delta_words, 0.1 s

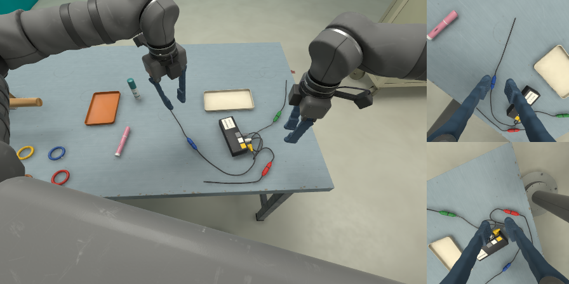R 214 446 309, 0 100 0, -17 0 -99, 28. L -118 447 427, 0 100 0, 77 0 64, 28. Camera 612, 0 85 53, 100 0 0

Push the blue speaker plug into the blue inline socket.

done
